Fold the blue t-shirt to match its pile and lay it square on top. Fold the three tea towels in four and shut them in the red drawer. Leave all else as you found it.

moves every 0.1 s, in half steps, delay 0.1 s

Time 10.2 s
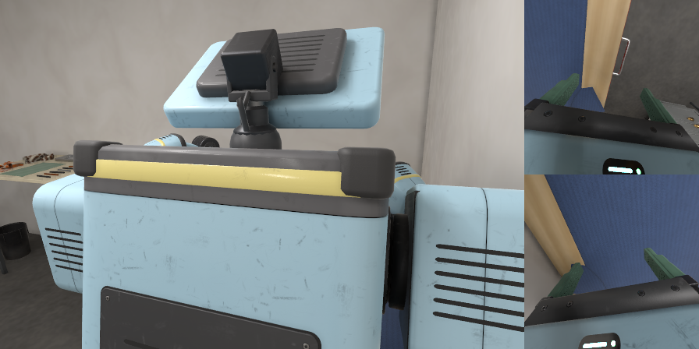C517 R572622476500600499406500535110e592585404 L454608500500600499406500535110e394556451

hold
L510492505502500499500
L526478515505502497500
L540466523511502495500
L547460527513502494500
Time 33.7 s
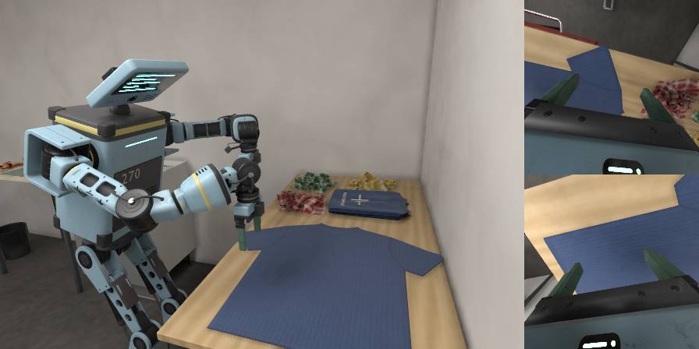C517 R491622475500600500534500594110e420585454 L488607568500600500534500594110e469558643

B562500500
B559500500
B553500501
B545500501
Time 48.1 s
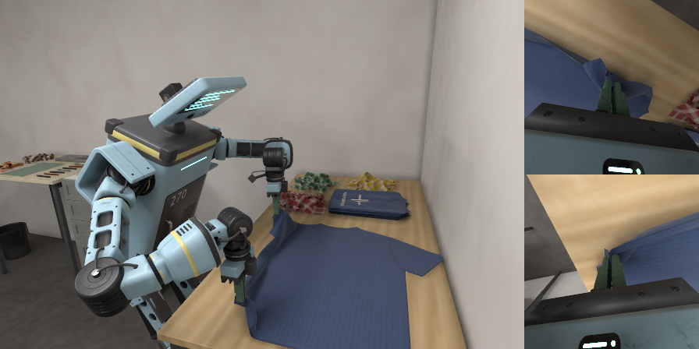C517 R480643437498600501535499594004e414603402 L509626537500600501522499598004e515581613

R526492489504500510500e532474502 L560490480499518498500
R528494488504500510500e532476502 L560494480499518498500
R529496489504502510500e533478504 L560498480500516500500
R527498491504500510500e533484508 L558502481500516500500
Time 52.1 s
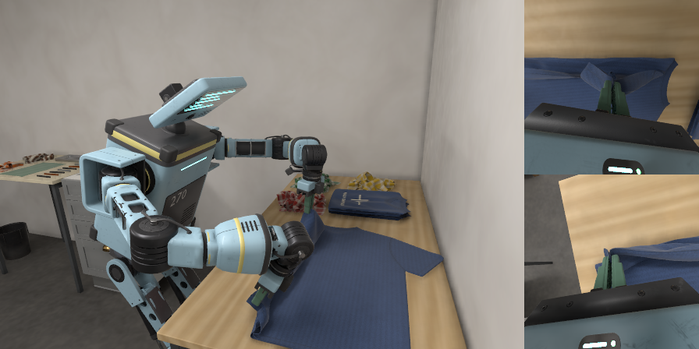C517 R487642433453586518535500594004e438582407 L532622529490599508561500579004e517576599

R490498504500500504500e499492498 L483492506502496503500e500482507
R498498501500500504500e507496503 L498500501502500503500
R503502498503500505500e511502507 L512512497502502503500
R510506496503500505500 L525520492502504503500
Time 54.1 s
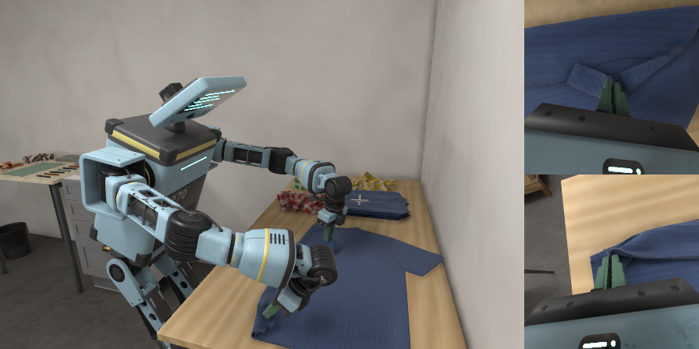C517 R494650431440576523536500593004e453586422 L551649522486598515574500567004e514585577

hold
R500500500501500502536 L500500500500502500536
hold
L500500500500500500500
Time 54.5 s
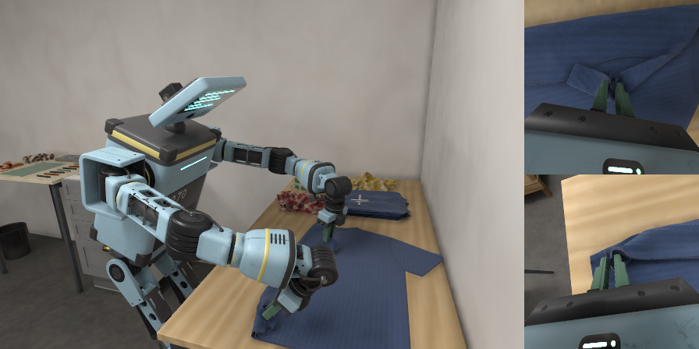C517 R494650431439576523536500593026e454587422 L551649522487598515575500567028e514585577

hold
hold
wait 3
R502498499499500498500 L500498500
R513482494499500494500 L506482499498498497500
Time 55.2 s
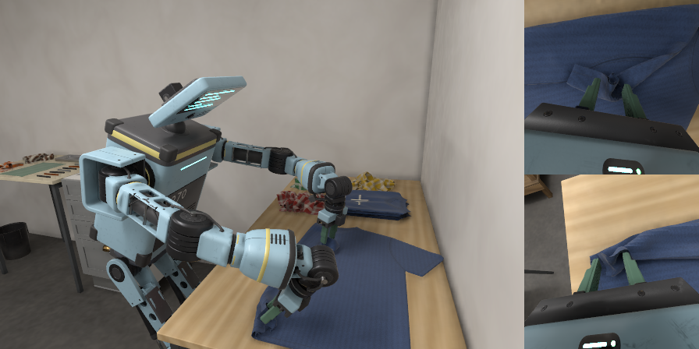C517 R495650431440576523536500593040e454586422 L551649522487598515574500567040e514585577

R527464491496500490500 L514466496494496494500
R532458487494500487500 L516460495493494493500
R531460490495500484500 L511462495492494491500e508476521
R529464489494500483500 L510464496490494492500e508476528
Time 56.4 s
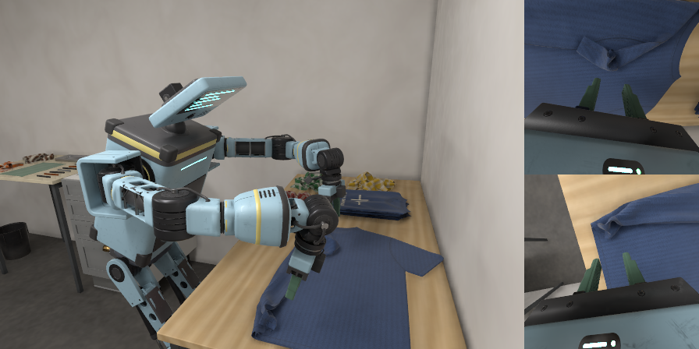C517 R512628423476597509535500594040e448570415 L557626521508599494561500579040e517575594

R522474489489500471500 L504470507490486487500
R519476489489500471500 L504470507489486486500
R517480490491500473500 L504472507491486485500
R510488494494500483500 L503484505495492491500
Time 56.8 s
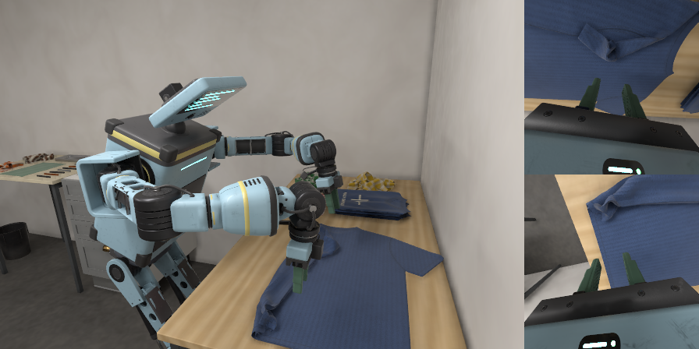C517 R517623421497600501535500594040e441567409 L557619523520597488552500585040e517573601

hold
L500502500500500500500
L500500500
R494502501500500500491 L497500502500498500491
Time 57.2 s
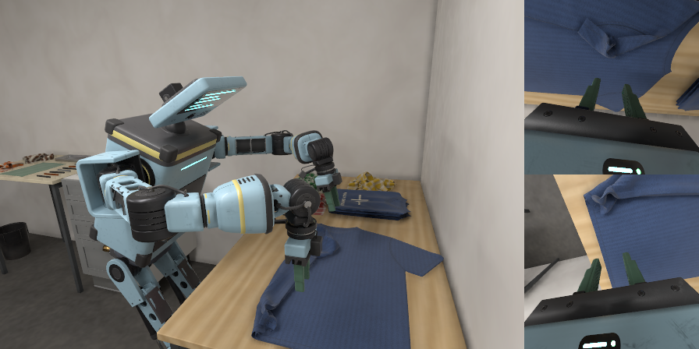C517 R517622421500600501535499594040e441567409 L558619523521597487551500586040e517573602

R467502508497500495500 L477504505499492498500
R439504516495498489500e436496460 L458508507498486497491e498498524
R429504518495498489491 L450512510498484497491
R432508518495498489500 L452518510498484497491
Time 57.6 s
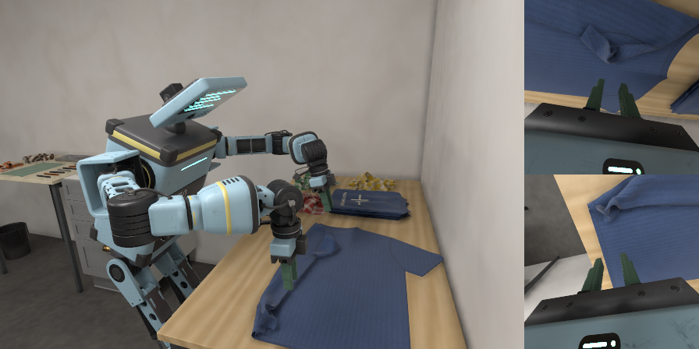C517 R506623423506600497534500594022e429567402 L550620525525596488543500590022e517573606

R440514518495498489493 L460526511499486498491
R444518516496498490500 L464530510499488498494
R448518515498500492500 L465532507501490497500
R453520515498500492500 L469536507
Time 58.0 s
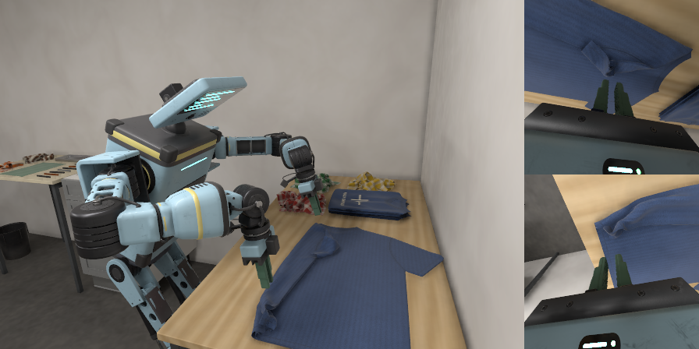C517 R495626427514599494533501594015e419568397 L542626527527596490535500594012e516576609

R456526513498498492500 L476538507500496500500
R461532512499500494500 L479544508
R465544512500500496500e470510493 L480554505e495520508
R467556511500500496500e474512495 L484562505
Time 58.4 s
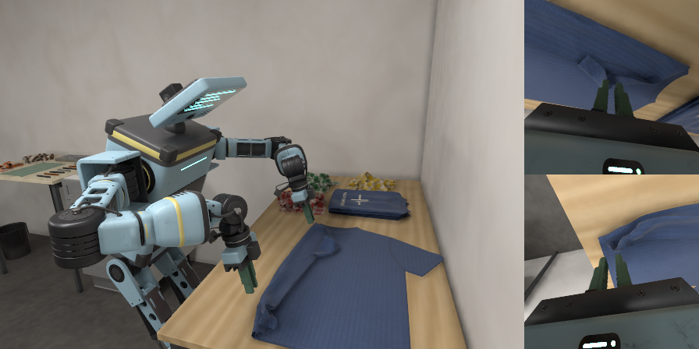C517 R484633430520598493533500594015e408572395 L536637529528596491533500595012e515581611

R476558507499500494500 L490560504
R486554504497500495500 L494556501
R497546502497500495500 L500546500
R503542501500500496500 L504540500
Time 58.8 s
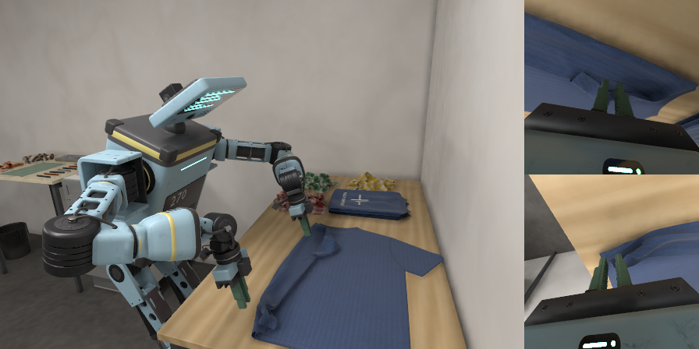C517 R481644431524597491533501594015e405575394 L535648529528596491533500594012e515586611

R510536496500500496500 L511532498
R513530494499500494500 L513524494
R510518496 L507516496
hold
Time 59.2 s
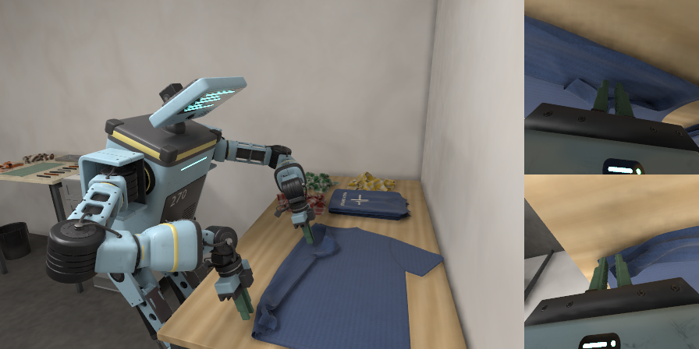C517 R483652431527596491533500594015e406578394 L537654528528596491533500594012e514590610

hold
hold
R513502494 L512500497499500498500
R524506490 L525502494498500497500
R528508488 L527504495498500497500e502494492
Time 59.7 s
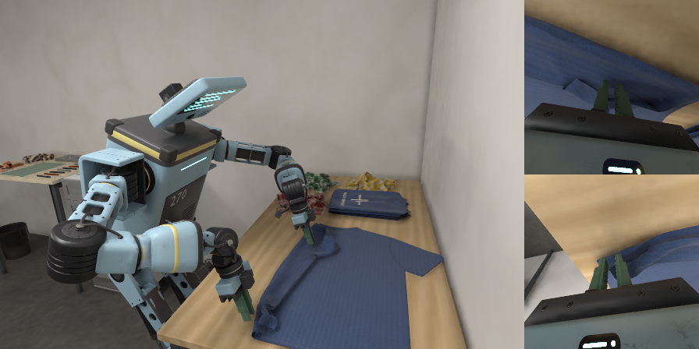C517 R485652430527596491533500594015e408579395 L539655528529595490533500594012e514591609

R526506489499498498500 L527502495500500496500
R524504490 L526500493500500496500
R524504490 L525502494498500497500
R524504490 L527502495498500497500
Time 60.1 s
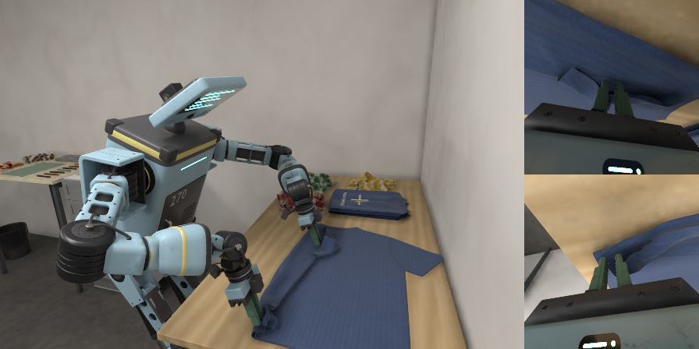C517 R490653428528596490532500595015e410579396 L544655527531594490533500594012e515590608

R522504489 L527502495
R520504490500502500500 L526500493499500498500
R519504489500504500500e516496504 L529498494498498497500
R517504490500504500500 L530500496500494496500
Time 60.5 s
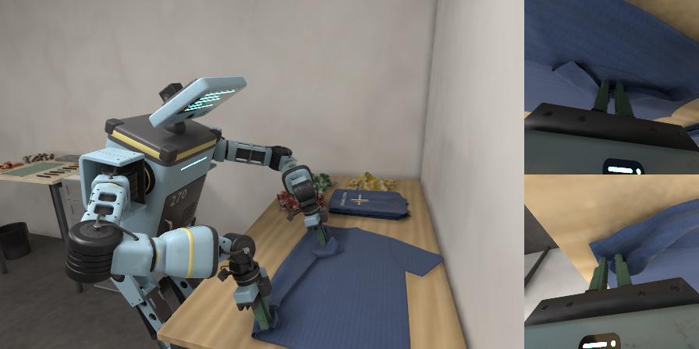C517 R495654425528596490533500594015e415579397 L551655525533594488532500595012e515590606

R517502490500506500500 L528500497500494496500
R517502490500508500500 L528500497498494497500
R517502490500508500500 L530500496499492498500
R517502490500506500500 L530500496499492498500
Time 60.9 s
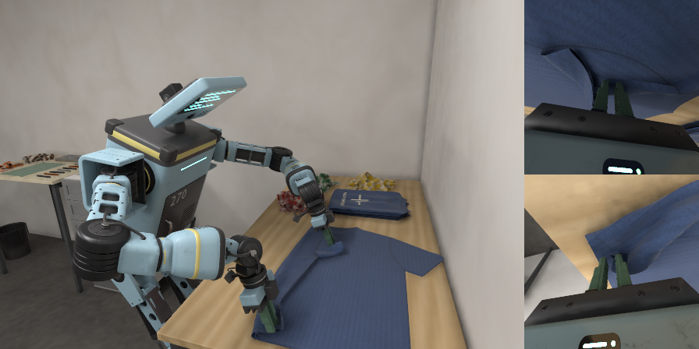C517 R499655423527596489537500593015e417579397 L556656524536593489529500596012e515591604

R517502490500506500500 L530498496500494496500
R517502490500506500500 L531500497500494496500e502494485
R517502490499506498500 L533500496500494496500
R517502490499506498500 L533500496498494497500
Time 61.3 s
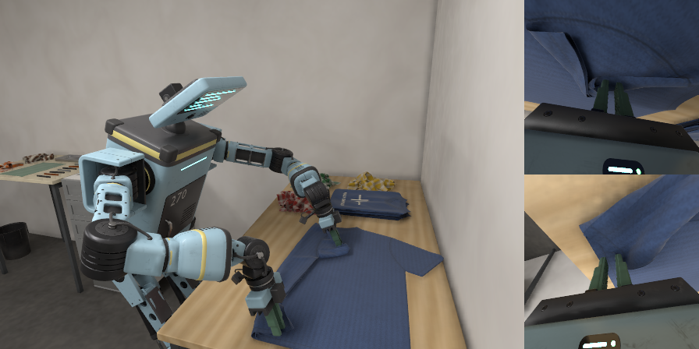C517 R503656420527596488542500591015e421580399 L564656523539592491523500597012e515590599

R519500489500504500500 L533500496498496497500
R519500489500504500500 L533498496500496496500
R519500489500506500500 L533500496500496496500
R519500489 L533500496500496496500
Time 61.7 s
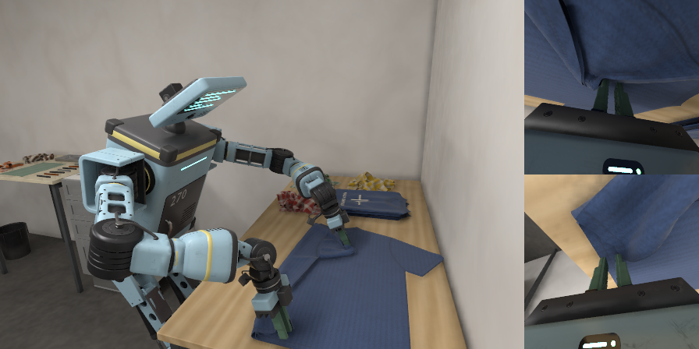C517 R507656418526596487545500589015e423581399 L571655522541591492520500598012e515591596

R519500489500504500500 L533500496500496496500
R519502489500504500500 L536500497499494494500
R519500489500504500500 L536500497499494494500
R518500487500504500500 L536500497500496496500
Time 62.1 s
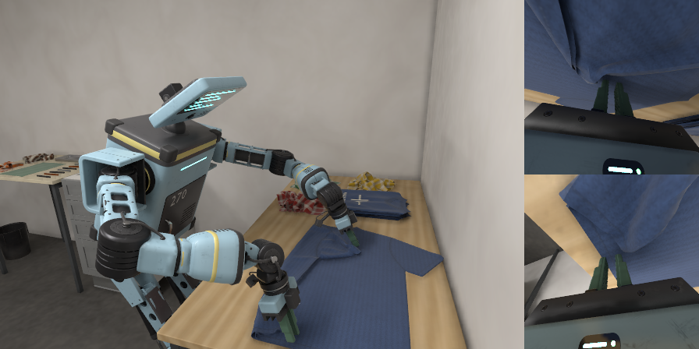C517 R511656416526596486548500588015e426581401 L578656522545589493516500599012e515591591

R518500487500504500500e516494507 L533498496500498496500
R512500493 L520498497500498496500
hold
hold
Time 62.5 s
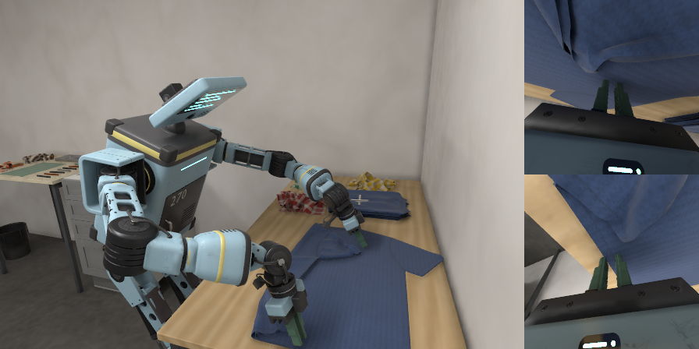C517 R514656413525596485551500586015e429581402 L585655521548588493514500599012e515591586

hold
hold
R496476505499498498535 L496476500500506504518
R492452510499494498500 L488454500501512509500e508468516
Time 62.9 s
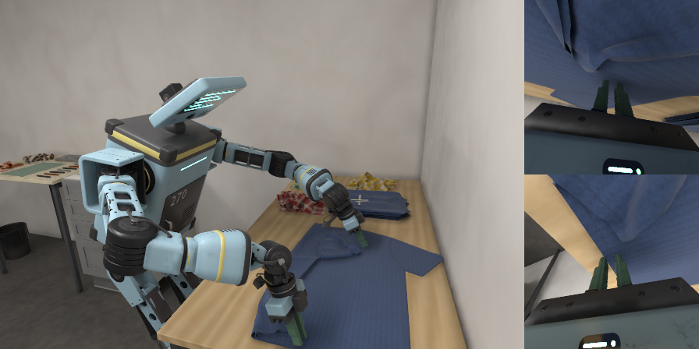C517 R514656413525596485550500586016e428580402 L585655521547588493514500599012e515591587

R487446517500492500500 L482446502501514509500
R482456525500492500500 L479456501502516508500
R480468529498492501500 L478470502504518510500
R479476531500492500500 L473480502502520508500
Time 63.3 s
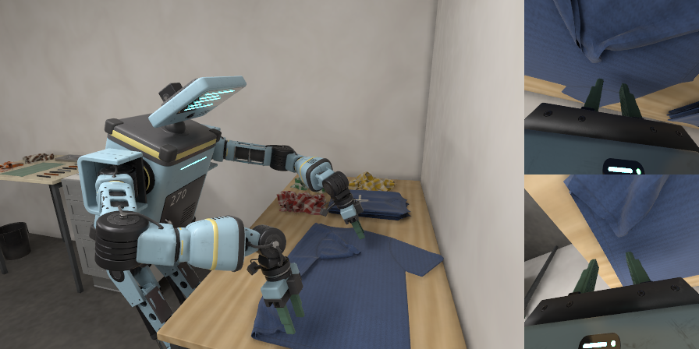C517 R511645418527595486545500589050e425576400 L581644521541591489526500597030e516585592

R469490542501492502500 L468490505502524508500
R459498556502492503500 L462496507502526508500
R448502572502492503500 L451502509504528510500
R439502584502492503500e493496497 L443506511505532509500
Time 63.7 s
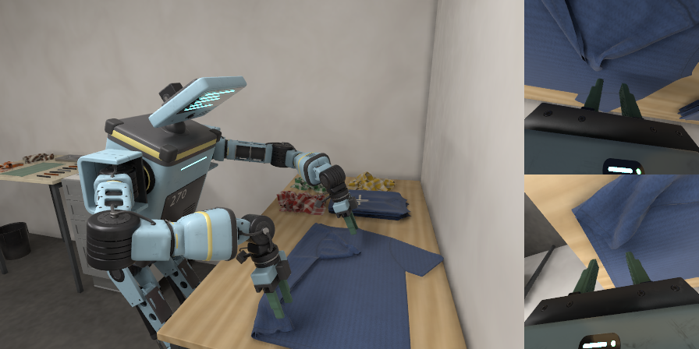C517 R503642428527596488540500592050e421576399 L573642522533593484543500590030e516584599

R437502588500492504500e503494501 L441504510504534507500
R443502584501492506500 L441504510504536507500
R458502570 L448506506503536505500
R474504553502498503500 L455510504502534503500e497498525
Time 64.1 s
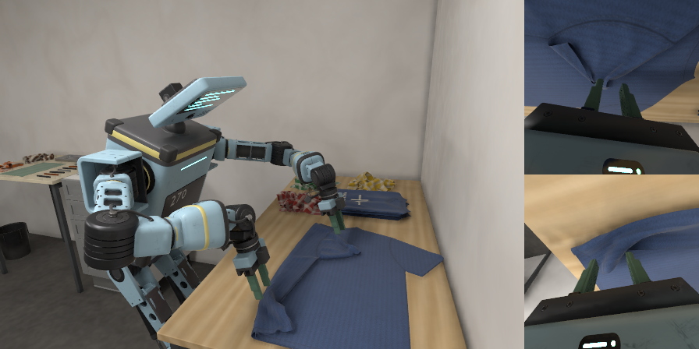C517 R490643447525596491534501594050e423575399 L560643525523595480566500575030e516585607

R492508537 L465510500501534502500
R503514524 L470516497500534500500
R506522517 L474526495500534500500
R507530515 L479532492500534500500
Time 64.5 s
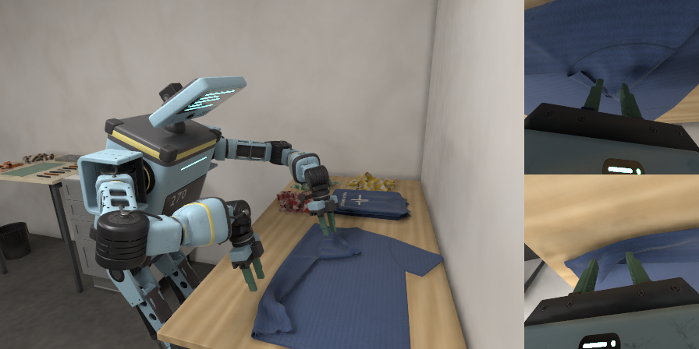C517 R489645455524597491534500594050e428578401 L552646525517595475583500555030e515586611

R506538510 L481538488500534500500
R506538506 L484540489501532502500
R504524502 L490524492500518500500
R501508502500498500500 L496508498500506500500
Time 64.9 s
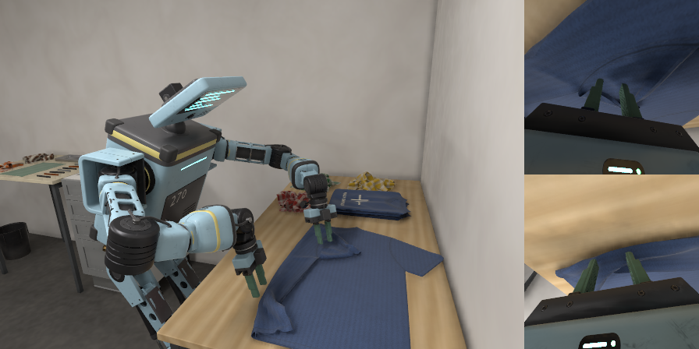C517 R490652457523597491534500594050e430581403 L549653523510595472594500535030e514589609

R500500500
hold
R502500499 L502500499
R507504496 L503500489
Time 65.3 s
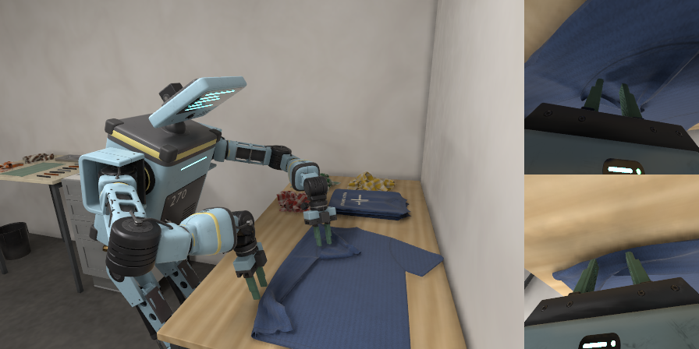C517 R490653457524597492533500594050e430582403 L548654523509595472595500533030e514590609

R515506493e507496503 L503502477
R519508493e510496505 L504504472502498499500
R521506492 L505504474
R521506492 L505504474
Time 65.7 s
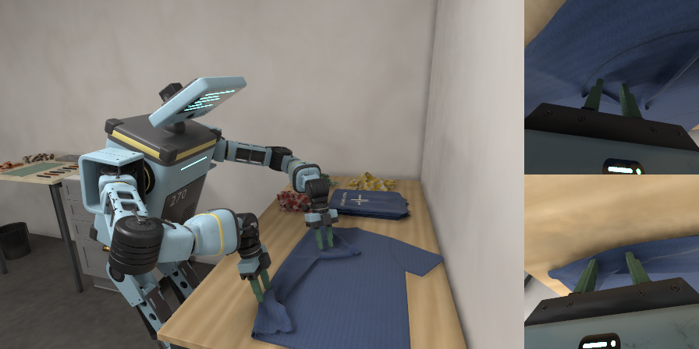C517 R494655455523597492533500594050e432581404 L549655517510596472594500533030e515590603

R522506494 L504502476
R524504493 L503502475
R524502490 L505502474
R526502489 L505502474
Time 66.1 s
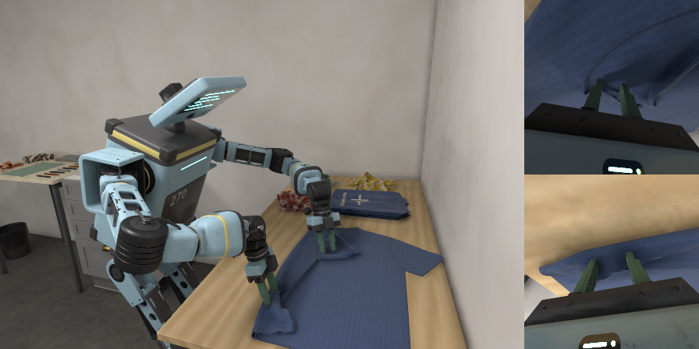C517 R499655453523597492533500594050e434582405 L550656511510596472594500534030e515591597

R527502491 L505500474
R530500491 L505500474e501494471
R533500489 L505500474
R535500488 L505500474
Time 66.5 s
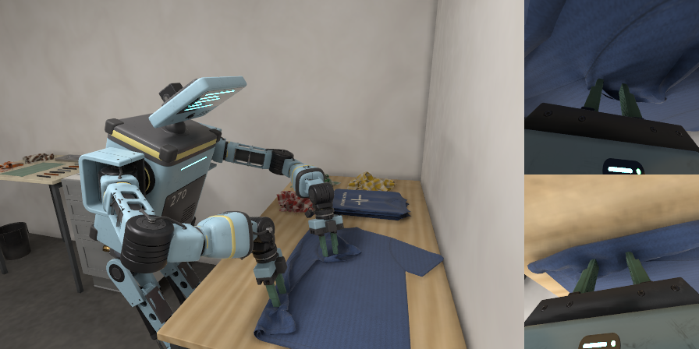C517 R505656451523597492533500594050e436582406 L551656506510596473594500534030e515591592

R535502488 L505500474
R535500488e518494510 L505500474
R535500488 L506500475
R532500487 L506500475
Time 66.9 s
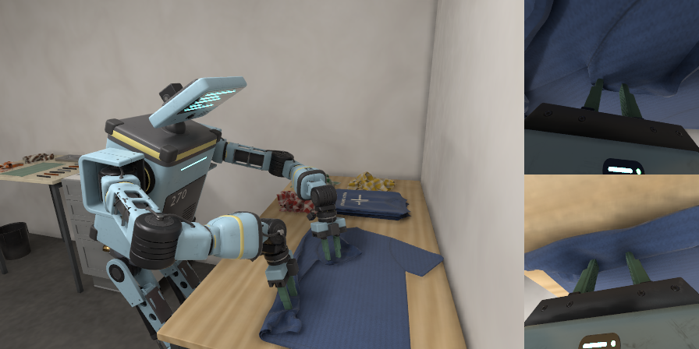C517 R513656449523597492533500594050e440582409 L552656500510596472594500534030e515591586

R530500488 L504500476
R529500489 L505502478
R527496491 L505498478
R524486490501492502500 L505486478500496500500
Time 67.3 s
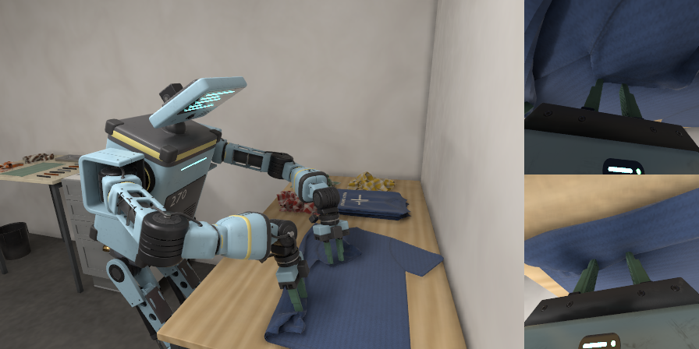C517 R519656446523597492533500594050e443582411 L553656495510596473594500534030e514591580

R520474487502484503500 L506474480500492500500
R516462483500478504500 L505462481500490500500
R510456482501474506500 L502454485499486498500
R506454482501474506500 L503454493499486498500e504468500
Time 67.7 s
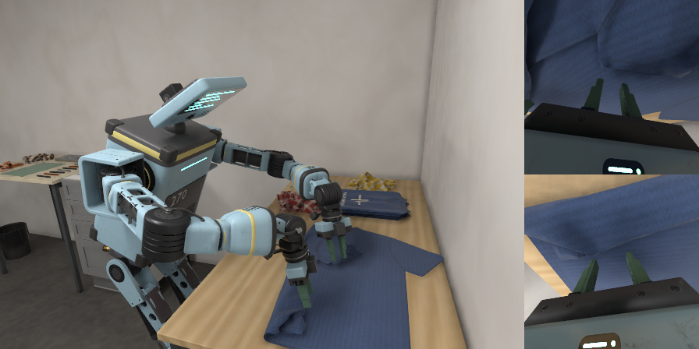C517 R524649443521598496520500598050e444580412 L554649491512596473592500540030e513589574

R497458483500474507500 L503456505500488500500
R493456481500474507500 L504454514500488500500
R491456477500474507500e490474492 L503456524500486500500
R491454473500474507500e490472492 L506454534500486500500
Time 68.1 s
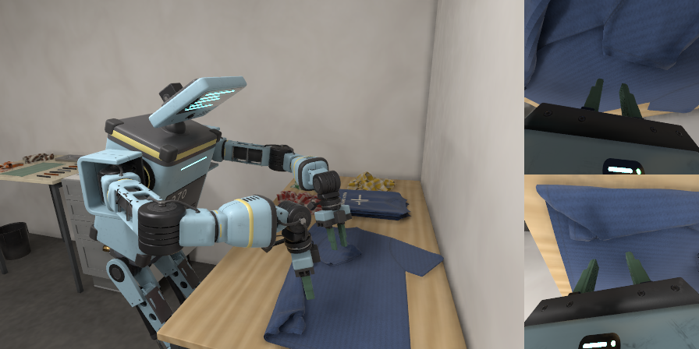C517 R523640439516599500500500600050e443575411 L555639492515596474587499549030e514582576

R490452469500474507500 L506452541500486500500
R489452467498472508500 L507452550501486502500
R487454468497474507500 L506450552500488500500
R492470479499484503500 L502472534500492500500
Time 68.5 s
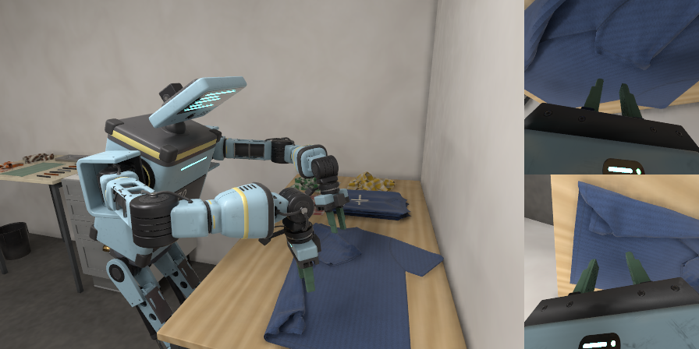C517 R520628431510599502476500597050e440569408 L557627504518595476581499559030e517576588

L502492511
hold
hold
B501500500
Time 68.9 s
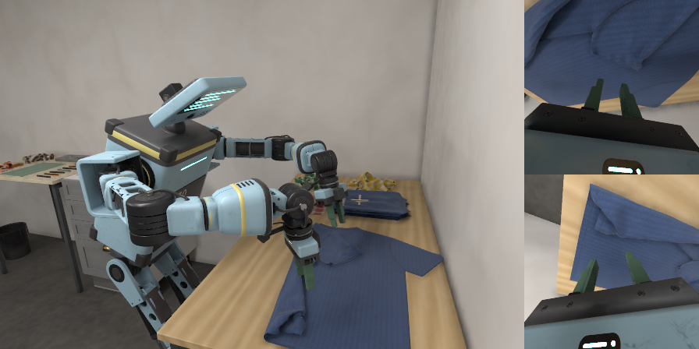C517 R520627430510599503474500597050e440569408 L557626505518596477580499560030e517576589

B509500500
L500500500 B522500500
B532500500
B530500500
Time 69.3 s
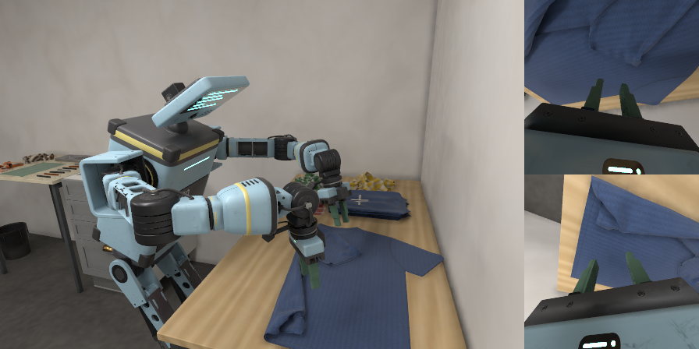C517 R527626428510599503474500597050e448569405 L564626502519595477580499560030e525575587

B516500500
hold
hold
hold
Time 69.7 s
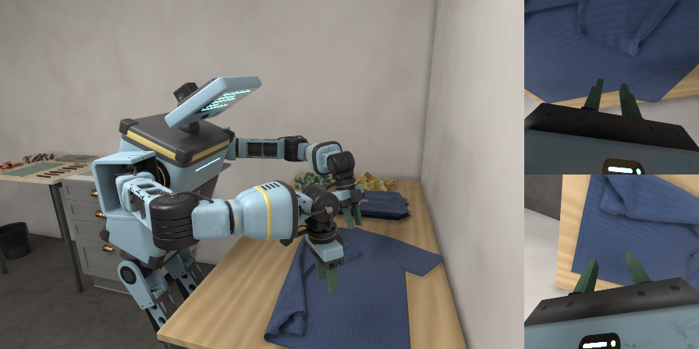C517 R532627426510599503474500597050e452569404 L569626501518596477580499560030e529576585

hold
hold
hold
hold
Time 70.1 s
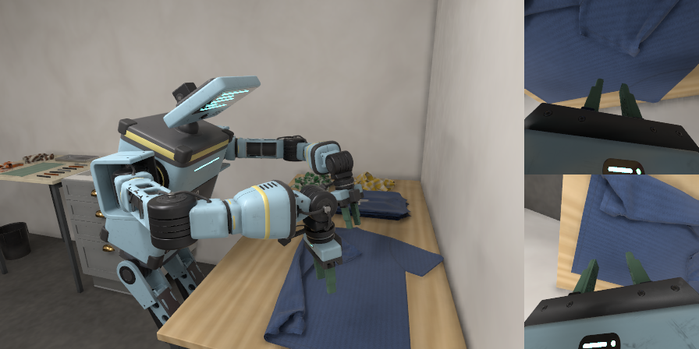C517 R532627426510599503474500597050e451569404 L569626501518596477580499560030e529576585

hold
hold
R492506498499488503491 L503506505505512504512
R480510498499476505500 L505510511509524506500
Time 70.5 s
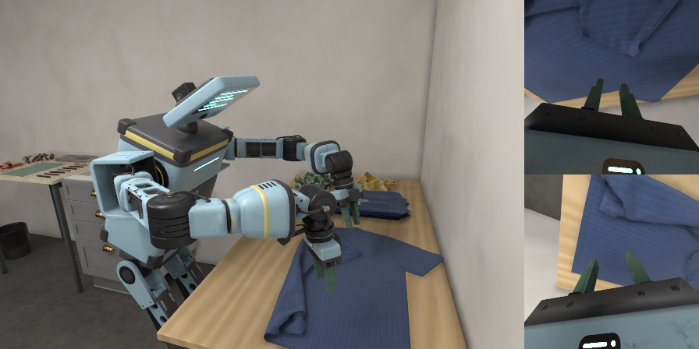C517 R531627426509600503471500596048e451569404 L569627501516596478582499557035e529576585

R476512498497472507500 L506514513509528506500
R478514499497474507493 L506516513510528505500
R480516498498474504500 L507516512510526505500
R482516497498474504500 L506516510509526504500
